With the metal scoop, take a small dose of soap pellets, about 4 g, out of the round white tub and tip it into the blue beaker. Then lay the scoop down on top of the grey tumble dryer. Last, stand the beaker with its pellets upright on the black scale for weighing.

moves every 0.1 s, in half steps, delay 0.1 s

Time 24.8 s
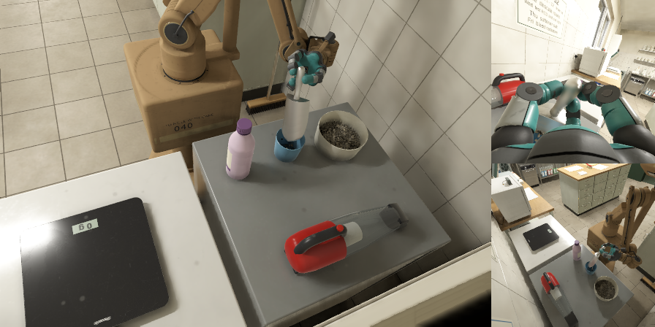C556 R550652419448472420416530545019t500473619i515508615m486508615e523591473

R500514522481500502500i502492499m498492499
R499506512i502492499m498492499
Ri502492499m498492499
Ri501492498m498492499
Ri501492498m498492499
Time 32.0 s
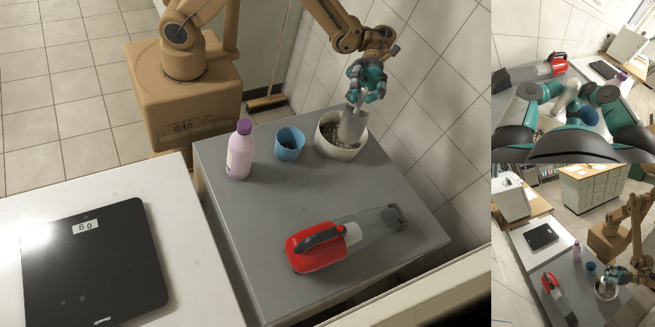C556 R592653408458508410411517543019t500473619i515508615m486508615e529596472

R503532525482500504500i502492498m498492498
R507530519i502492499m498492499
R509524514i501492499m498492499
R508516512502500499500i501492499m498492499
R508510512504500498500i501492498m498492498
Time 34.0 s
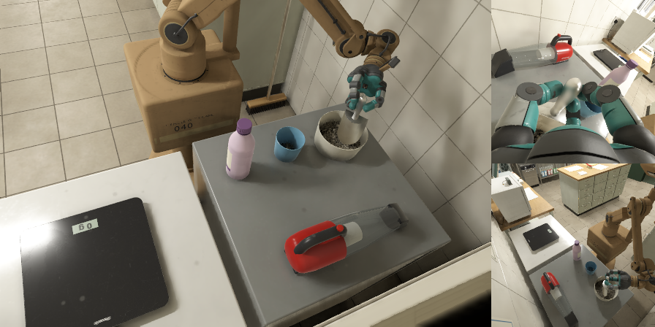C556 R594661407456527415413512549020t500473619i515509615m486508615e528595470

R482488473522514490500i501492498m499492498
R480486472522516490500i501492498m499492498
R479486470523514489500i501492498m499492498
R476486474523514487500i501492498m498492498
R473488476523514482500i501492498m498492498
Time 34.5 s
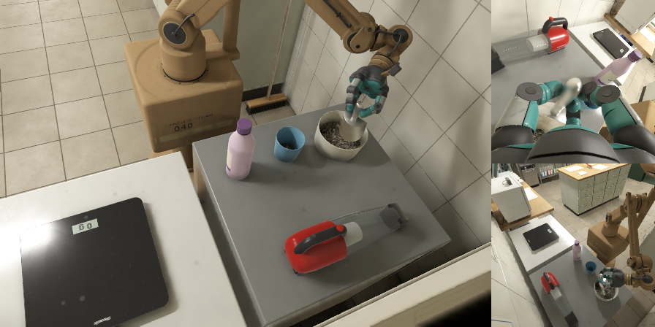C556 R590659400450548428421509561019t500473619i515508615m486508615e522591466

R467490478523512478500i501492499m498492499
R462490481524512475500i502492499m499492499
R460490482524512475500i501492499m499492499
R461492483522512476500i501492498m499492498
R463492483521512474500i501492498m499492498
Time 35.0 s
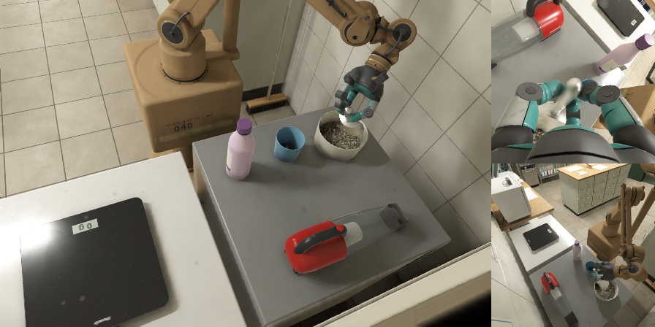C556 R581656395454571446431510572020t500473619i515508615m486508615e510584463

R466492485518510478500i501492498m499492498
R474492488514508484500i502492498m499492498
R486494494508504489500i502492498m499492498
R495496498504502494500i502492498m499492498
Ri501492499m499492499
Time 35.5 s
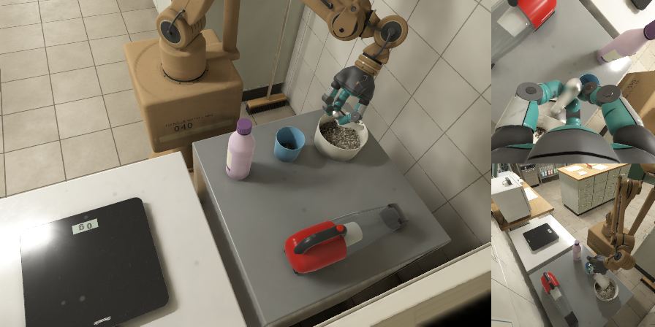C556 R574655392462583459438510577020t500473619i515509615m486508615e503580463

Ri501492499m499492498
Ri501492499m499492498
Ri501492499m499492498
Ri501492498m499492498
Ri501492498m499492498
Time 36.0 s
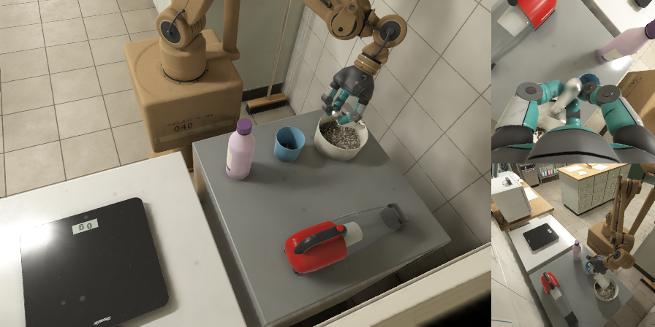C556 R574655392463583459438511578020t500473619i515508615m486508615e503580463

Ri501492498m499492498
R497500499i502492498m499492498
R481498498501500502500i502492498m499492498
R462496494499500503500i502492498m499492498
R441492493i502492499m499492498
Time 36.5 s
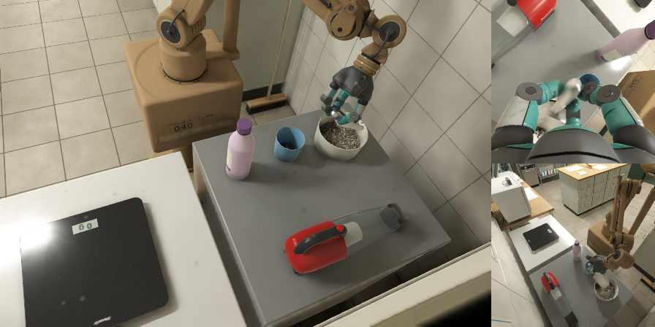C556 R572655392462583459438510578020t500473619i515509615m486508615e501579463

R429492490497500504500i502492499m499492498
R421492489497500504500i502492499m499492498
R421492489497500504500i501492499m499492498
R421492489497500504500i501492499m499492498
R422492491497500504500i501492499m499492498
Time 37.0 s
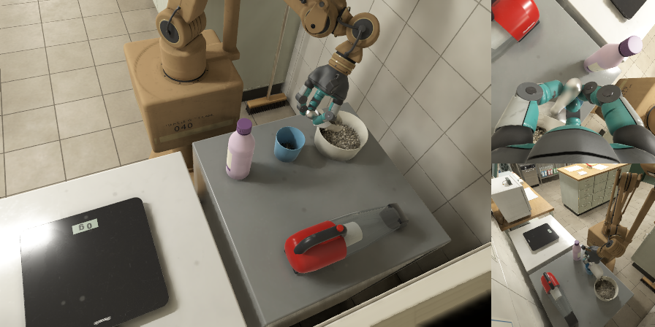C556 R553653389460581457437510577020t500473619i515509615m486508615e488574468

R422490491497500504500i501492498m499492498
R422490491496500506500i501492498m499492498
R434490492494500510500i501492498m499492498
R451488495489498514500i502492498m499492498
R481484502485494519500i502492498m499492498
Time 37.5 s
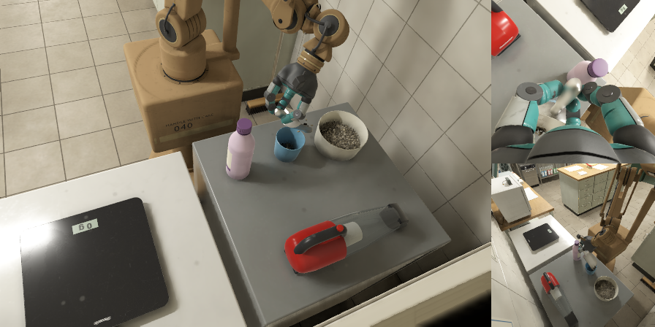C556 R534651387455576453436510577020t500473619i515508615m486508615e478572473

R512480510480492523500i502492499m499492498
R532482516477490527500i502492499m499492498
R536484518477490527500i501492499m499492498
R533486522476490525500i501492498m499492498
R531488527473490522500i501492498m499492498
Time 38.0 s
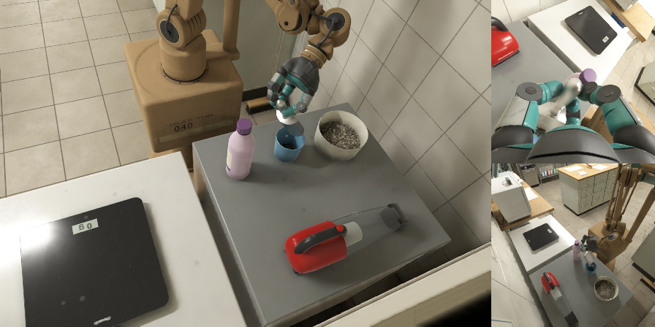C556 R538647390446555437428509569020t500473619i515509615m486508615e485573472

R531492532470490521500i501492498m499492498
R531494536470490521500i502492498m499492498
R529498537468490518500i501492499m499492499
R525502541468492516500i501492499m499492499
R519508544465496515500i501492498m499492498
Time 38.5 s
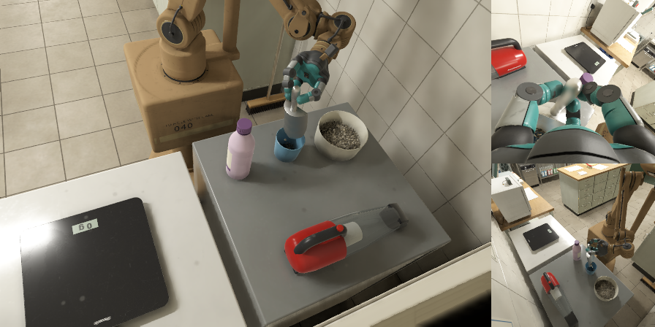C556 R546645398445525421420513559020t500473619i515509615m486508615e495576472

R516510546464498513500i501492498m499492498
R512512548463500511500i501492498m499492498
R507514550462500509500i501492498m499492498
R505518551463500507500i501492498m499492498
R505520551463500507500i501492498m498492498
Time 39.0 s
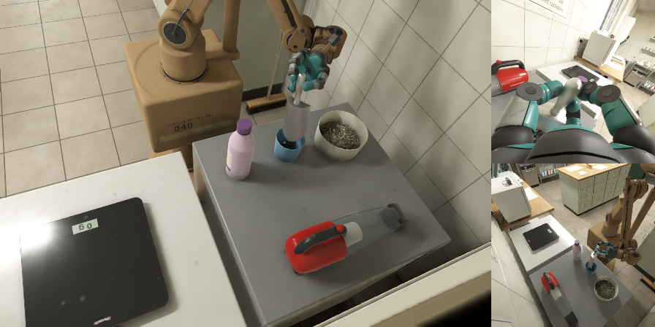C556 R549648411446492417417523552020t500473619i515509615m486508615e511583472

R505522547463498507500i501492498m498492498
R505524542464498504500i501492498m498492498
R503520534472498502500i501492499m498492499
R501514524481500502500i501492498m498492499
R498508514489500501500i501492498m498492499
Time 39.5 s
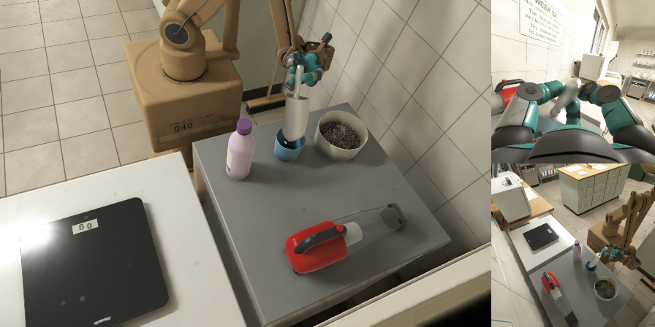C556 R551654422448466421415533542020t500473619i515509615m486508615e526593473

Ri501491498m499492499
Ri501492498m499492499
Ri501491498m498492499
Ri501491498m498492498
Ri501491498m498492498
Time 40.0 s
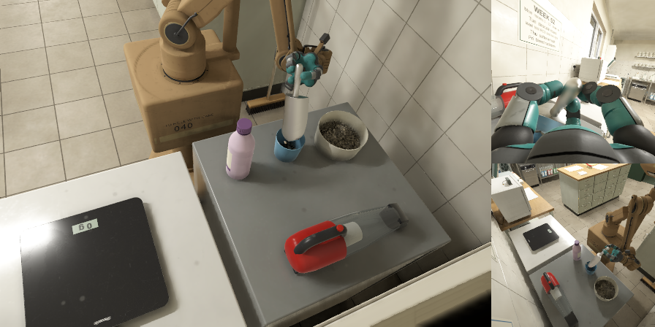C556 R551654424448463423415534541020t500473619i515509615m486508615e527594473

Ri501491498m498492499
Ri501491498m498492499
Ri501491498m498492499
Ri501491498m498492499
Ri501491498m498492499
Ri501491498m498492499
R499498498i501491498m498492499
R500490491506500499500i501491498m498492499
R500482482513502498500i501491498m498492499
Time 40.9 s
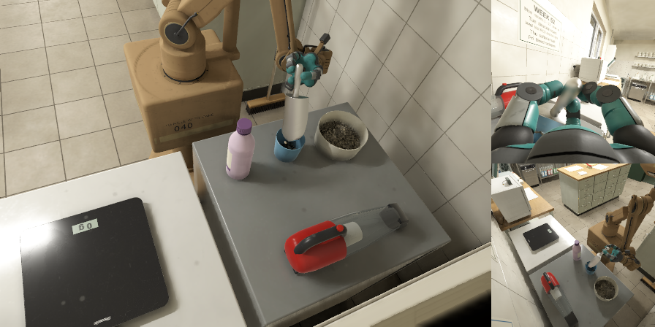C556 R551654423448464422415534541020t500473619i515509615m486508615e527594473

R498472472523504498500i501491498m498492499
R497464462531504496500i501491498m498492499
R494462456535502494500i501491498m498492499
R492464453536502491500i501491498m498492499
R491470449534500488500i501491498m498492499
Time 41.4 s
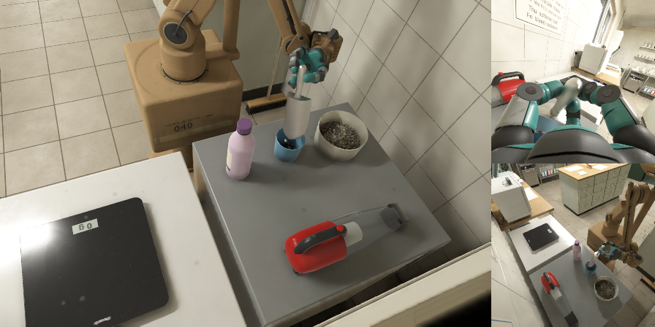C556 R550647414445486418418525551020t500473619i515509615m485508615e514584473

R488476448534500483500i501491498m498492499
R487480446533500482500i501491498m499492499
R490484447533500482500i501491498m499492499
R493492450532500480500i501491498m499492499
R499498452530502479500i501491498m499492498
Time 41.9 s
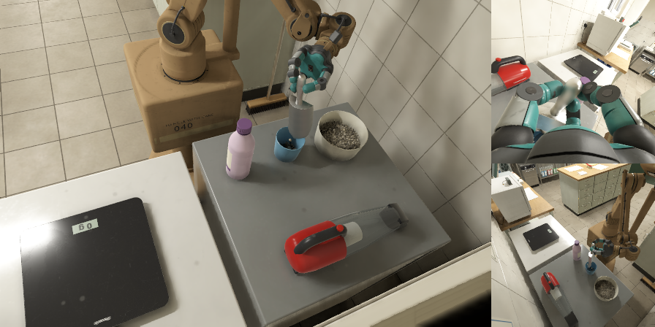C556 R547642399445523420422520560020t500473619i515509615m486508615e493575472

R505508455528502475500i501491498m499492498
R513516458527502473500i501491498m499492498
R517522461526504472500i501491498m499492498
R519526462526504472500i501491498m499492498
R520528464526504472500i501491498m499492498
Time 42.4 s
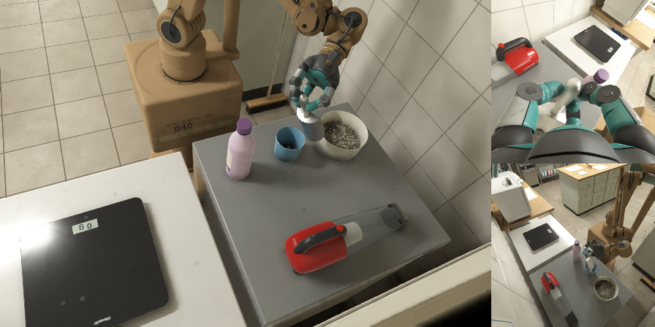C556 R551647388451554432430522568020t500473619i515509615m486508615e490575470

R518530464524504473500i501491498m499492498
R520530464524506473500i501491498m499492498
R519528462526506472500i501491498m499492498
R519528462526504472500i501491498m499492498
R517530463525504470500i501491498m499492498
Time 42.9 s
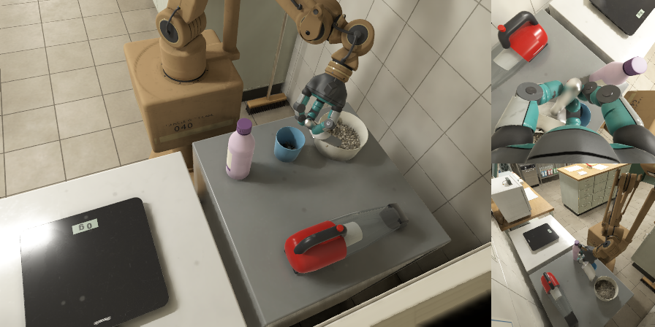C556 R555654379463576447438522575020t500473619i515509615m486508615e492576465

R518536464524506471500i501491498m499492498
R520540464524506471500i501491498m499492498
R520548464523506469500i501491498m499492498
R518558464520508468500i501492498m499492498
R516568465517510467500i501492498m499492498
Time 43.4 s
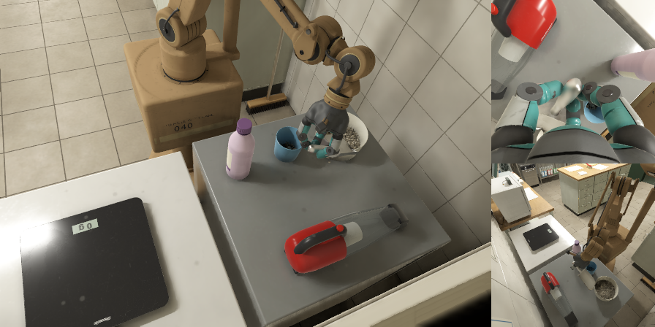C556 R561667369485594469449520584020t500473619i515509615m485508615e496580455

R516576465517510467500i501492498m499492498
R516582465516512465500i501492498m499492498
R517586467515512466500i501492498m499492498
R514590473512510474500i501492498m499492498
R508590480508506480500i501492499m499492498
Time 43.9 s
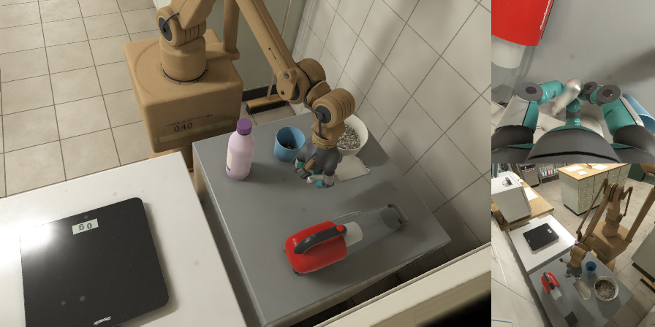C556 R566689360509598482464520591020t500473619i515509615m485508615e500587442

R505584491505504488500i501492499m499492498
R501572497i501492499m499492498
R498550501i501492498m499492498
R498532501i501492498m499492498
R498520501i501492498m499492498
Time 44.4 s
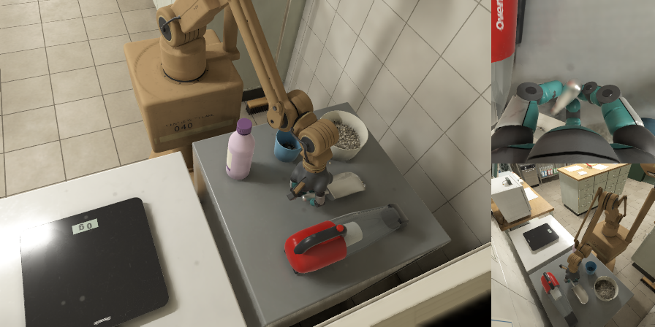C556 R566706359514598484467520592020t500473619i515509615m485508615e505594434

R501518502t500514492i499496499m501497499
R500510500t500505498i500498500m500498500
Rt500499500i501500500m499500500
hold
Rt500500499i501501500m499501500
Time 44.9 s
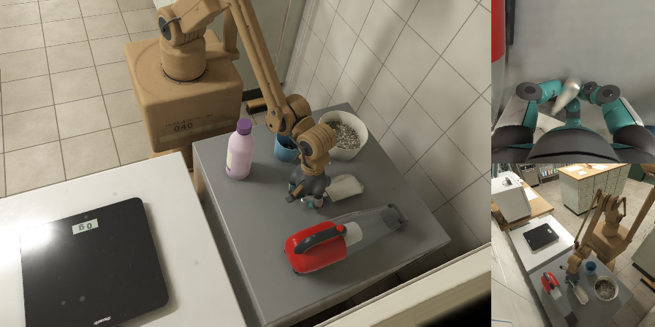C556 R566708359514598484467520592022t500470620i515509615m485509615e506596433

Ri502501500m498501500
Rt500499499i503502500m496502500
Rt500495500i510506502m490506502
Rt500494500i513508503m487508503
Rt500496500i510506503m490506503
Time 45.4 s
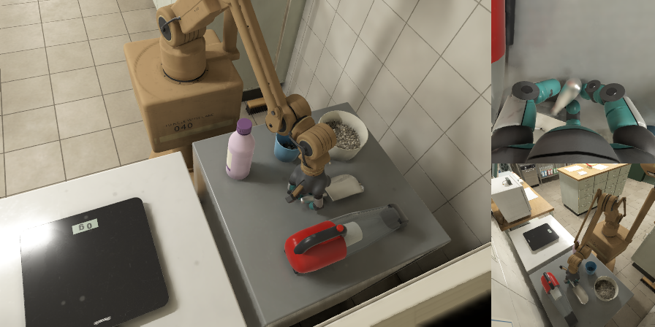C556 R566708359514598484467520592037t500466619i523513617m477513617e506596433

Rt500499500i506503502
Rt500502501i502501502m497501502
Ri501501501
hold
hold
hold
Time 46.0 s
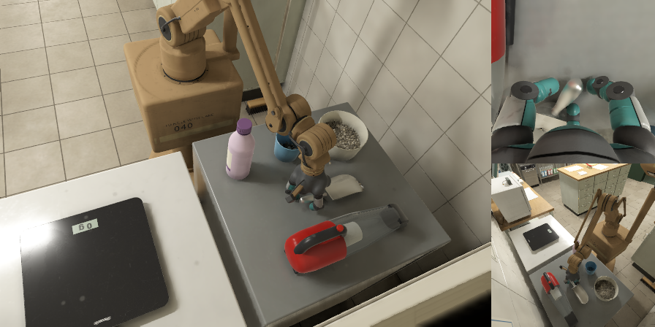C556 R566708359514598484467520592046t500467620i528516619m471517620e506596433

R497480504t500497500i503502501m498501500
R493458508t500494500i506503501m495503500
R489430514t500491499i508505500m492505500
R487412520499502498500t500489500i510506500m490506500
R484412532498514496500t500488500i511506500m489506500
